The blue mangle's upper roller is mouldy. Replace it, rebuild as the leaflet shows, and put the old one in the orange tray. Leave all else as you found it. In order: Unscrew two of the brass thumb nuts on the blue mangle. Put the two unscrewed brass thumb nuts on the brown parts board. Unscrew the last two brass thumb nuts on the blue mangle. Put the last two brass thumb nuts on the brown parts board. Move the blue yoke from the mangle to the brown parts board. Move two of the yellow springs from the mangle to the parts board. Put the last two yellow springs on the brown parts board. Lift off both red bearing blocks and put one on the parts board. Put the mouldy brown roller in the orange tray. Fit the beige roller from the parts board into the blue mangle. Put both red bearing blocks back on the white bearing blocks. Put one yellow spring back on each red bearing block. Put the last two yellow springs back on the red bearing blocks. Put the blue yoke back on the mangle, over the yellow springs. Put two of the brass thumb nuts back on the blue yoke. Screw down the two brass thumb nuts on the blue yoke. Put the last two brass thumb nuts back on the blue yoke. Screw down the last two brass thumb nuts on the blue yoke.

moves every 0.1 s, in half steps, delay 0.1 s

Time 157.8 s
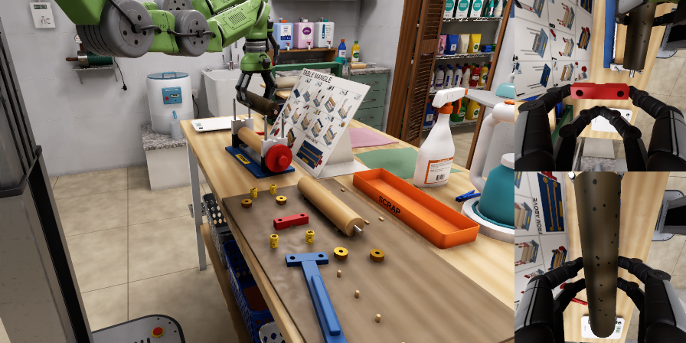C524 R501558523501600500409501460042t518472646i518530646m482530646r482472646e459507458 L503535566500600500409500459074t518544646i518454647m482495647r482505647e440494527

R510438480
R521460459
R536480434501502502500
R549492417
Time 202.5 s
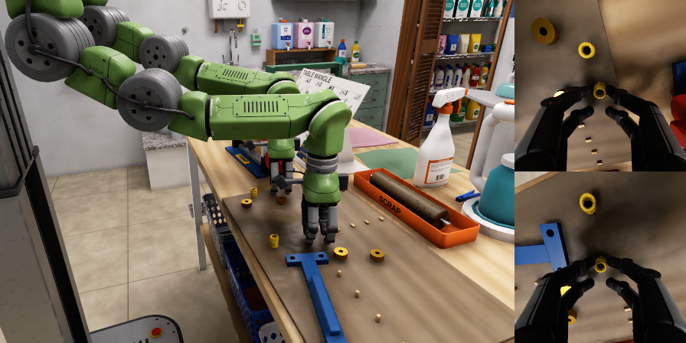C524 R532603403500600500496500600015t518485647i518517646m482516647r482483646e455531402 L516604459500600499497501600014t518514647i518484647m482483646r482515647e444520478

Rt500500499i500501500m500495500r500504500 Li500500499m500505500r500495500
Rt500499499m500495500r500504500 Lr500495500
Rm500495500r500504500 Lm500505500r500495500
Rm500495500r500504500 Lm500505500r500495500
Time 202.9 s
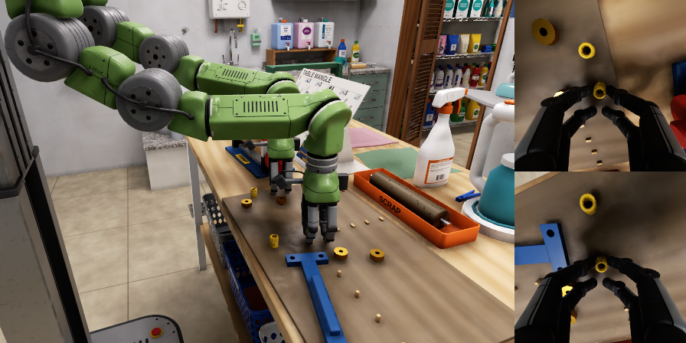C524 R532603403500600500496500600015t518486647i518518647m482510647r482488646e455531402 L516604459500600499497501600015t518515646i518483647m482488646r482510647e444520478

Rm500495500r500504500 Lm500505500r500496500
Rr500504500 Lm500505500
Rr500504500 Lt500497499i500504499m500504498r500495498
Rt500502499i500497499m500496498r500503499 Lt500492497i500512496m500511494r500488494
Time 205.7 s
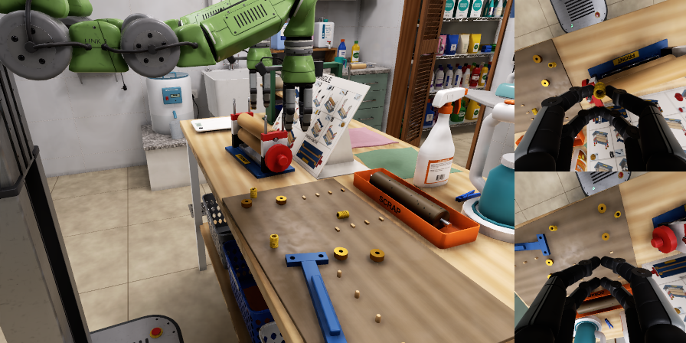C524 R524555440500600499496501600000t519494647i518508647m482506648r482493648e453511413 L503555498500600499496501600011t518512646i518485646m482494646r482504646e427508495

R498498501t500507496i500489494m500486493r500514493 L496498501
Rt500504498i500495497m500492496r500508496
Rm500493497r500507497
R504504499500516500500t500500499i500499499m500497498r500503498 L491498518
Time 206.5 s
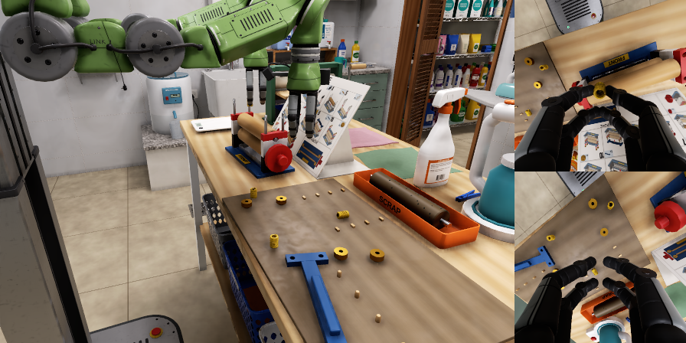C524 R528560439499600499529501596016t519483647i518515646m482515647r482485647e456511413 L500555508500600499496501600011t518512646i518485646m482494646r482504646e425508497

R537542489501594497500r500493500 L464498604
R538544487501596497500m500502500r500498500 L464500602
R537544485501594497500 L465498599
R537544485501594497500 L466498597
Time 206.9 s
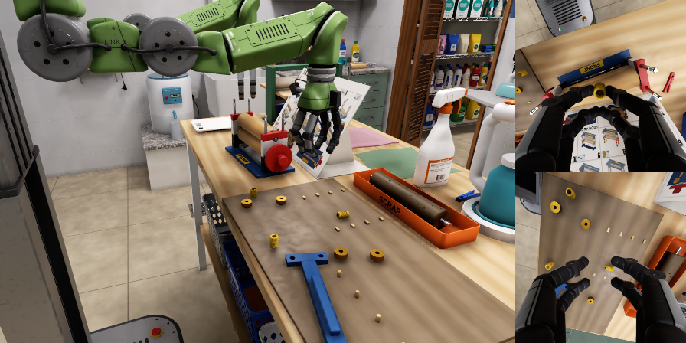C524 R536569437499600500584501555032t519476647i518524647m482524647r482476647e462511414 L492555530500600499496501600011t518512646i518485646m482494646r482504646e421508505

R535544485499594498500e532504501 L467500594
R536546487499594498500e535506503 L473502575e501498521
R538544487501594496500 L480506552502500499500
R538544487501594496500 L488502527
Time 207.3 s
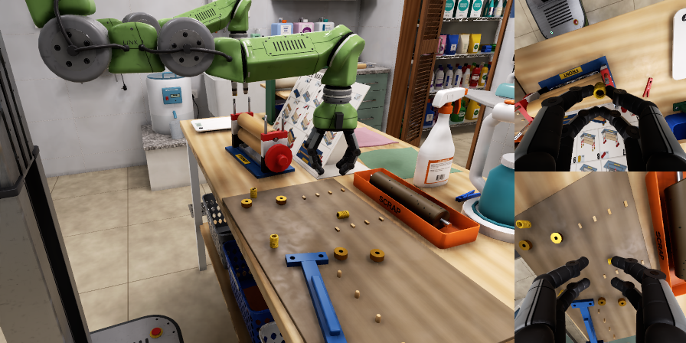C524 R544579434499600500599501488032t519476647i518524647m482524647r482476647e469511414 L487555548500600499497501600011t518512646i518485646m482494646r482504646e420507512

R537544485499594498500 L493502509
R535542485499590498500 L497498499503500501500
R533538486501586497500
R526532489501568497500
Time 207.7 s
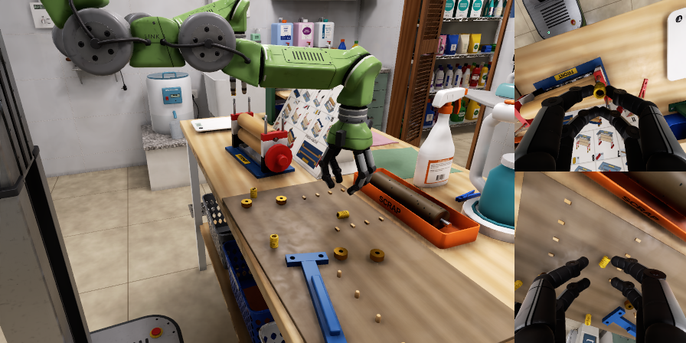C524 R553589431499600499570500428032t519476647i518524647m482524647r482476647e478509414 L486556551500600500496500600011t518512646i518485646m482494646r482504646e420507513

R519522493499548496500
R508510497499528498500
hold
hold
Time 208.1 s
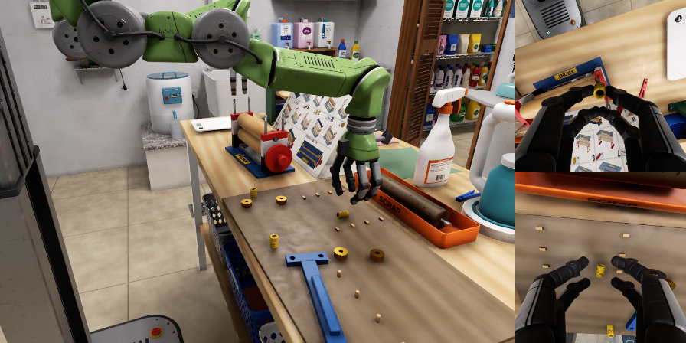C524 R557593430499600500544500410032t519476647i518524647m482524647r482476647e484508414 L486556551500600500496500600011t518512646i518485646m482494646r482504646e420507513

R497498499
hold
hold
hold
hold
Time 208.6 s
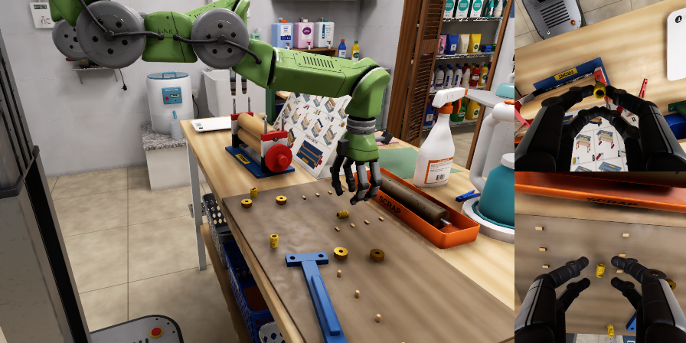C524 R557593430500600500544500410032t519476647i518524647m482524647r482476647e484508414 L486556551500600500496500600011t518512646i518485646m482494646r482504646e420507513

R497500499 L497500499
hold
L497500499
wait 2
L497500499
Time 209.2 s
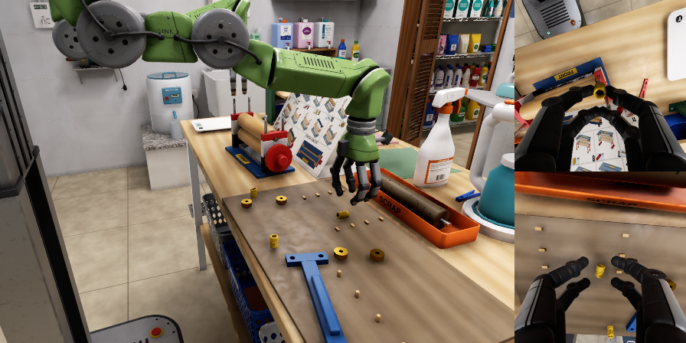C524 R557594430500600500544500410032t519476647i518524647m482524647r482476647e484508414 L486556551500600500496500600011t518512646i518485646m482494646r482504646e420507513

R496500499 Lt500487494
L497500499
hold
hold
L499502498501500502500
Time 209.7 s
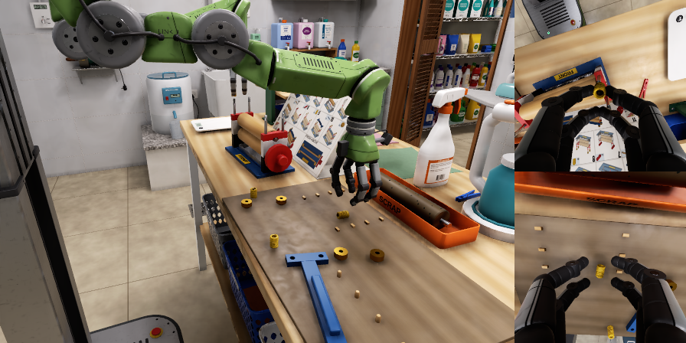C524 R556594430500600500544500410032t519476647i518524647m482524647r482476647e484508414 L486556551500600500496500600011t518512646i518485646m482494646r482504646e420508513

L501504496500500506500
L501506496
L499510498
L496518499
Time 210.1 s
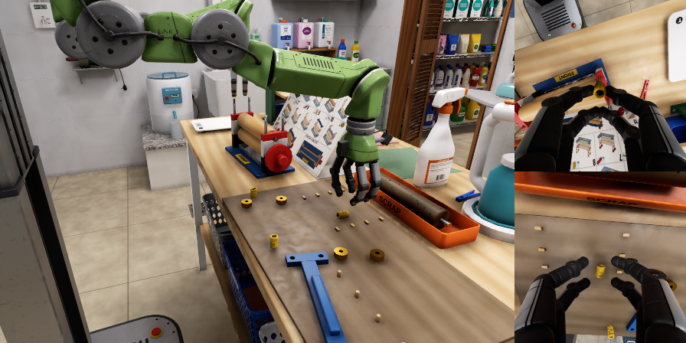C524 R556594430500600500544500410032t519476647i518524647m482524647r482476647e484508414 L486557550497600500496500600011t518512646i518485646m482494646r482504646e421507513

L496524499
L496530499
L498532501
L498532501
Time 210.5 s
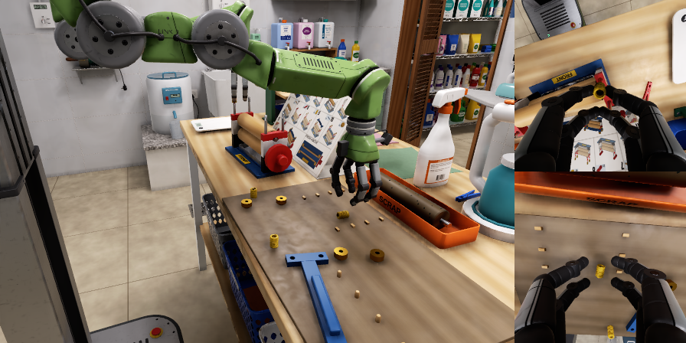C524 R556594430500600500544500410032t519476647i518524647m482524647r482476647e484508414 L486563550497600500497500600011t518512646i518485646m482494646r482504646e421510513

L497532499
L497532499
L497526499
L497514499
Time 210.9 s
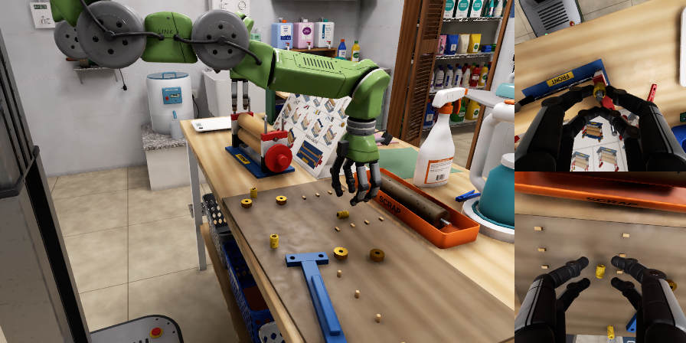C524 R557594430500600500544500410032t519476647i518524647m482524647r482476647e484508414 L486570550497600500496500600011t518512646i518485646m482494646r482504646e421514513

hold
hold
hold
hold
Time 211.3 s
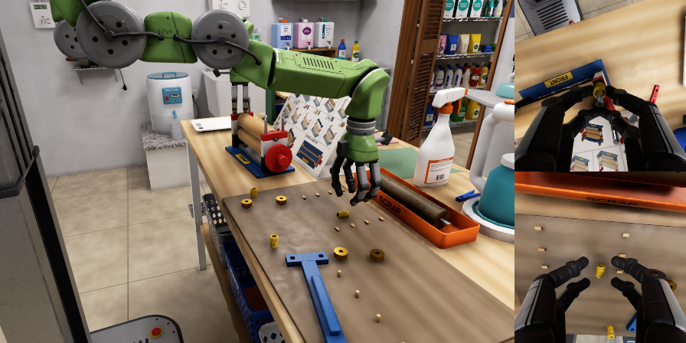C524 R556594430500600500544500410032t519476647i518524647m482524647r482476647e484508414 L486572550497600500496500600011t518512646i518485646m482494646r482504646e421515512

hold
hold
L498496501
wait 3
Lt500493497i500509497m500509496r500490495
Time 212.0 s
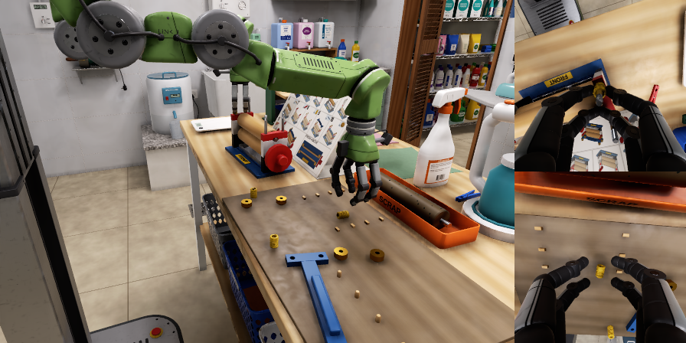C524 R556594430500600500544500410032t519476647i518524647m482524647r482476647e484508414 L486572550497600500497500600011t518512646i518485646m482494646r482504646e421515513

Lt500499500i500501500m500501500r500499500
Lt500501500i500499500m500499500r500501500
Lt500502500i500499500m500499500r500502500
Lt500502499i500498499m500498499r500502499
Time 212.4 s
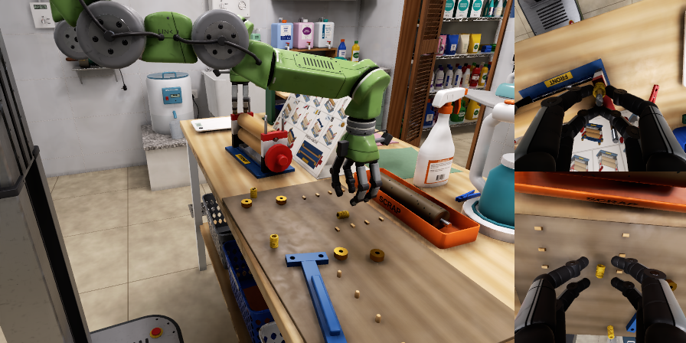C524 R556594430500600500544500410032t519476647i518524647m482524647r482476647e484508414 L486572550497600500496500600014t518513646i518484647m482492646r482506647e421515513

Lt500503500i500498500m500498500r500502500
Lt500508500i500493500m500488500r500511500
Lt500506501r500513501
Li500496500r500512500
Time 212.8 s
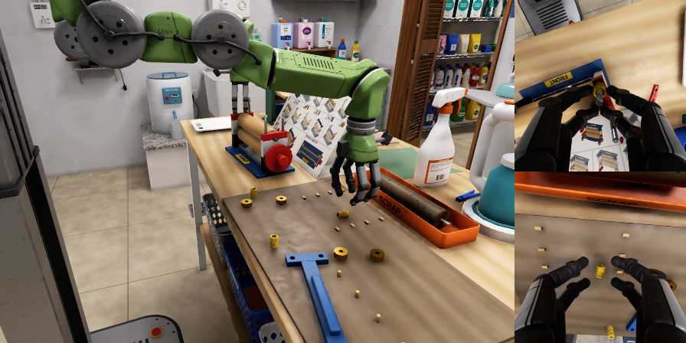C524 R556594430500600500544500410032t519476647i518524647m482524647r482476647e484508414 L486572550497600500497500600020t518517646i518481646m482489646r482509646e421515513

Li500501500m500495500
R497500499499506498500 Lr500503500
R499506496499516498500e500514500 Le503498503
R499512496502522499500
